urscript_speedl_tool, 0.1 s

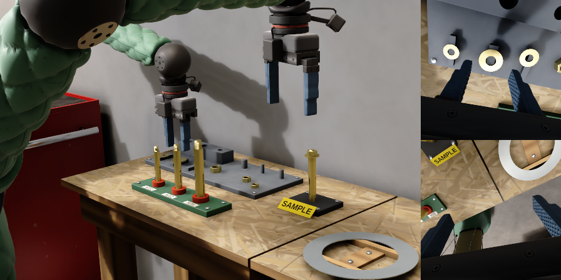R 129 256 1199, 0 100 0, 44 0 -90, 110. L -102 453 1682, 0 100 0, 65 0 -76, 52. Camera 506, -1 26 97, 100 5 0

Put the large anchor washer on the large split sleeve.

speedl(in_tool([0.000, 0.000, 0.000, 0.00, 0.00, 0.00]), a=5) # right
rq_move(0) # right
speedl(in_tool([-0.001, 0.002, 0.035, -0.01, -0.02, 0.02]), a=5) # left
rq_move(135) # left
